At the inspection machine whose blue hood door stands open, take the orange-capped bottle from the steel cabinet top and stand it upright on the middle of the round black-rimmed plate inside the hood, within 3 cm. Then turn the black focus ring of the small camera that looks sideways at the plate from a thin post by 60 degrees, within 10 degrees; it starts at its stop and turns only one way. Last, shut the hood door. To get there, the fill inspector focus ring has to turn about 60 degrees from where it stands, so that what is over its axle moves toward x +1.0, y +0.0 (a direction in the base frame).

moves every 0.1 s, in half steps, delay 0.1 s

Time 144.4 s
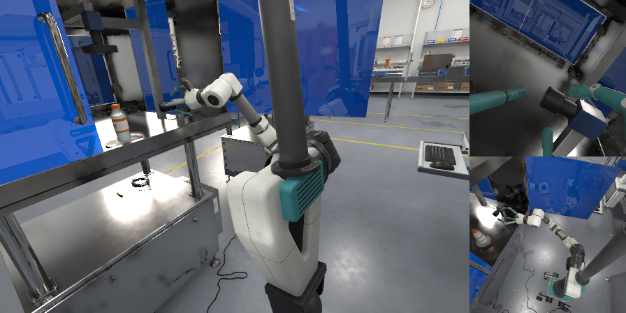C522 R427537507421516560561500580067t500460699i535520700m465520699e541590483

hold
R489506507505500503500
R477516516506500509500t500502500i499499500m501499500
R461526528509500510500t500506499i493496498m507496499
R454528533509500512500t500501500i499499500m501500500
R451522534t500499500
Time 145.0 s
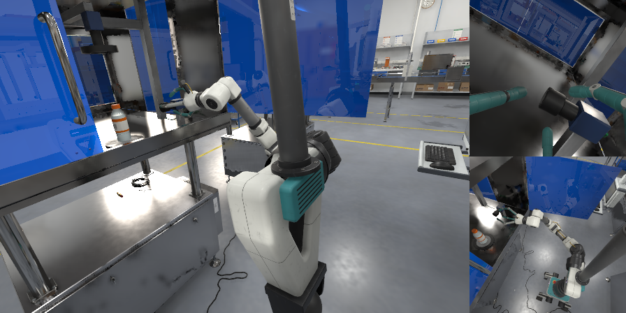C522 R424539509421512560561500580062t500462699i533519699m467518699e542593482

R452518532506500507500
R459510526
R466504522
R478500513
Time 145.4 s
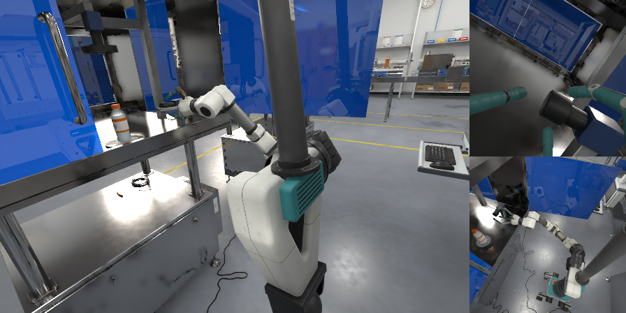C522 R417542515421507560561500580064t500461699i533519700m467519699e540596481

R489498505
hold
Rt500502501i497499500m502499501
Rt500503500i495498499m504498500
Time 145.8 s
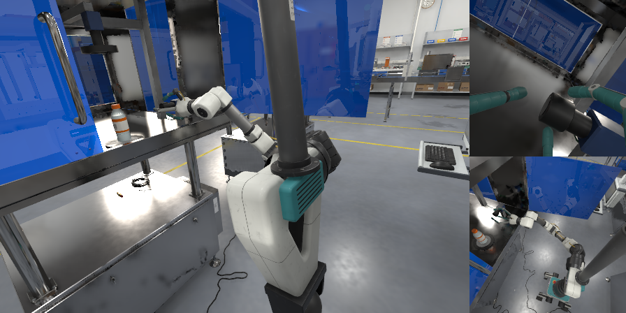C522 R414543517421507560561500580064t500461699i533519700m467519699e538596481

Rt500510498i487493497m512493498
Rt500503499i497498499m503498499
Rt500501501i501500501m499500501
Rt500503502
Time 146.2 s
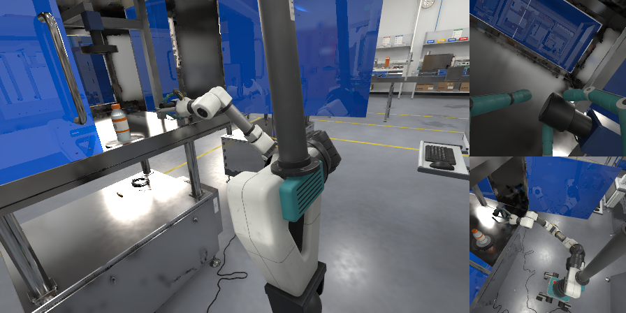C522 R414543517421507560561500580049t500469698i526515698m472516699e538596481

Rt500511501i501501501
Rt500503499i496498499m505498499
Rt500507497i485492497m516491497
Rt500503500i497498500m501500500
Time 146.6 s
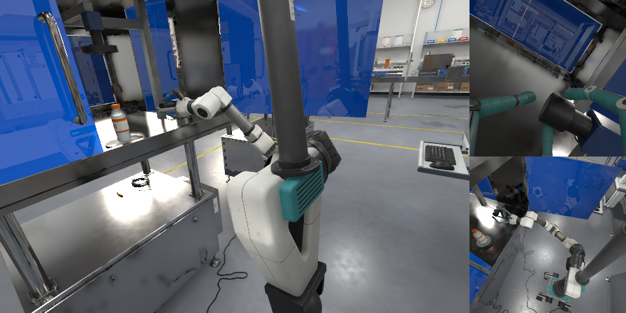C522 R414543517421507560561500580047t500475700i527516699m471516700e538596481

Rt500503500i496498500m505498499
Rt500508498i486493496m515493496
Rt500516494i476487492m525487492
Rt500515495i475487491m527486491
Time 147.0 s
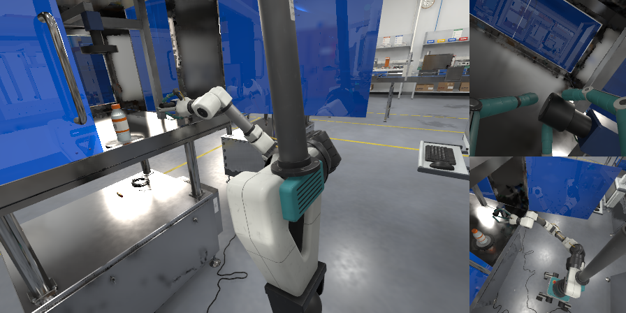C522 R414543517421507561561500580040t500480698i525513699m473514699e538596481

hold
Rt500504499
R498496490500500500500
R498494490497500495500
R498492490491500488500
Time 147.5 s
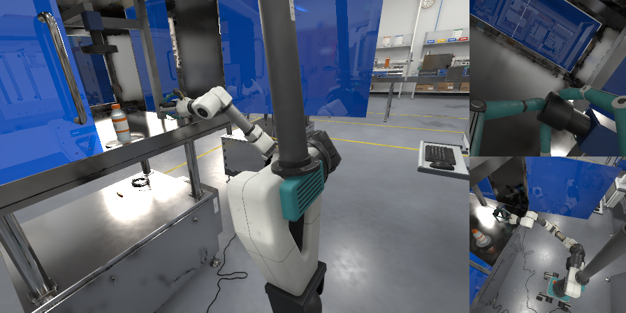C522 R414543518421507561561500579030t500490695i525510699m474511699e538596481

R496488493485500479500i475490492
R496486493479500474500m526490492
R496486493476500469500
R496486493476498467500
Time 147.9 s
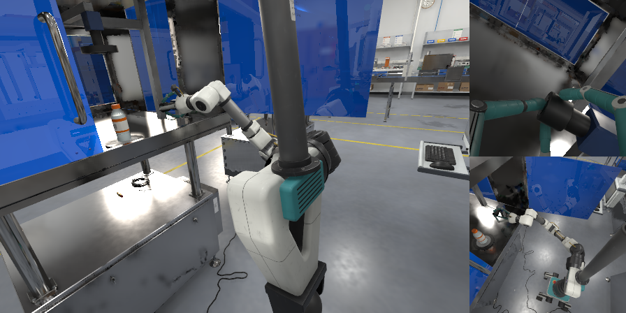C522 R414543518422517560561500579030t500490695i524510698m474511699e534591482

R495486495476498467500
R495486495476498467500i475491492
R495486495476500467500m526491492e444432499
R495486495476500467500e443430495
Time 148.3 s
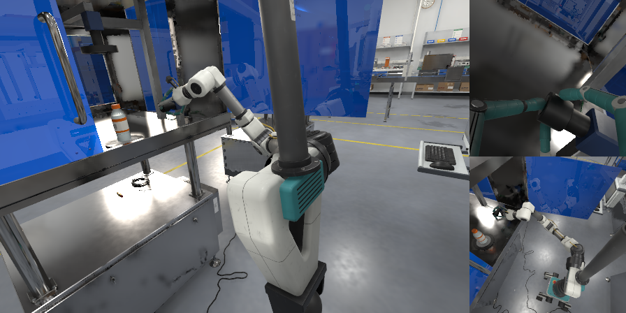C522 R414542518427538557561500579030t500490695i524510698m474511699e527580483

R493486496476500467500
R493486496476498467500e455418492
R493488496476498467500e463408492
R493488496474498467500m527491491e469398491
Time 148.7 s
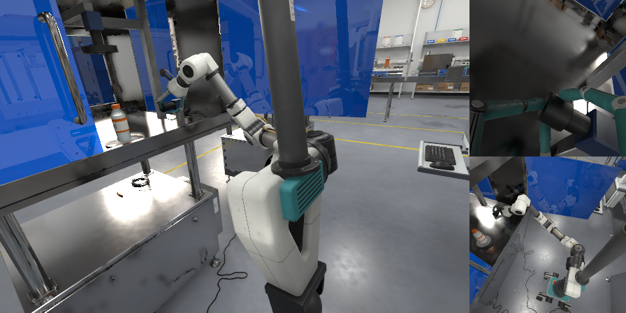C522 R414542518434555551561500579030t500490695i524510698m474511699e518569483

R493488496476500467500e470396486
R491488496476500467500e471396480
R491488498476500467500e467398473
R491488498476500467500e461404464
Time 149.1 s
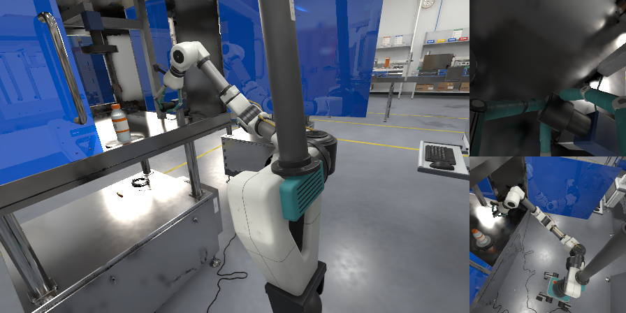C522 R414542518447574542561499579030t500491695i524511698m474511699e513553481

R491488498476500469500
R491490498477500471500m528492491
R493490497479500474500
R495492495485500479500
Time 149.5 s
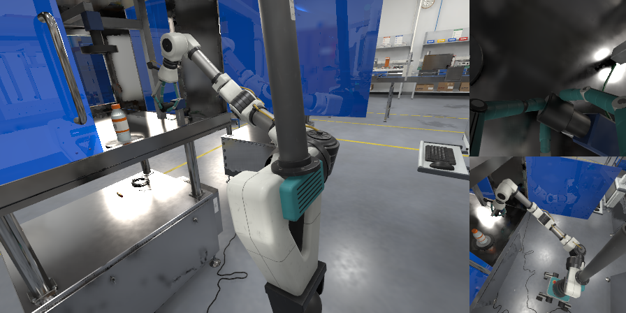C522 R414542518461587531561500579030t500490695i524510698m474511699e506538475

hold
hold
hold
hold
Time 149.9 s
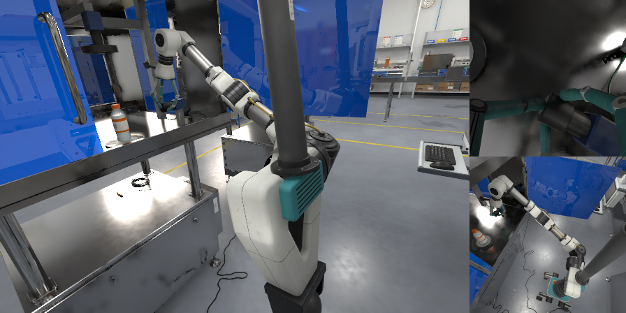C522 R414542518468592525561500579030t500491695i524511698m474511699e501529469

Ri475491492
hold
Rt500503499i481493495m521494494
Rt500501500i493498499m507498499
Rt500499500i501500500m499500500
Rt500498500i501500500m499501500
Rt500498500i501500500m499501500
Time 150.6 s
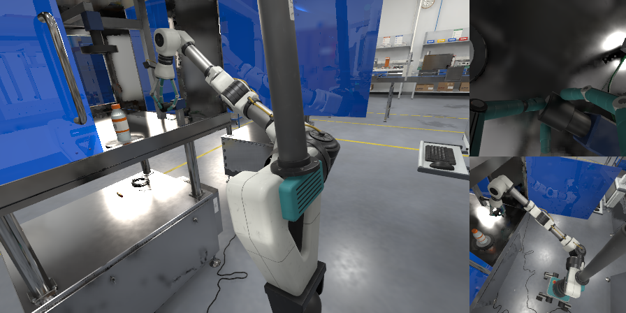C522 R413542517469592525561499579032t500490695i526511699m473512699e501529469

Rt500497500i501501499m499501499
Rt500491502i504504500m496503500
Rt500480503i509507500m492507500
Rt500480504i507507501m494506501
